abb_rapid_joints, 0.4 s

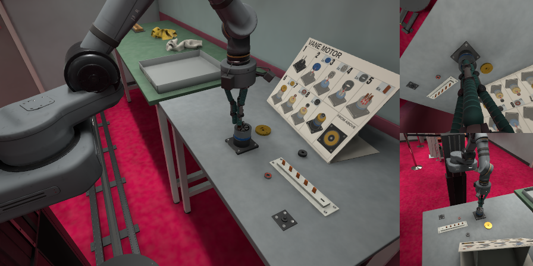R joints -27 29 36 106 -12 41 170, 578 52 103, 4 -2 -100, 1 100 -2, 4. Torso joints 833. Base. Camera 209 -477 535, 32 73 -60, 90 -43 -5
MoveAbsJ [-26.7,28.6,36.0,106.4,-12.4,41.2,169.7], vmax, fine, tool0;
g_MoveTo 4.1;
Set_torso [832.5];
Set_base [0.0,0.0,0.0];

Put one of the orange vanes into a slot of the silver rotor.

MoveAbsJ [-26.9,28.8,37.1,106.4,-12.3,40.0,170.1], vmax, fine, tool0;
g_MoveTo 0.4;
Set_base [0.0,0.2,0.0];
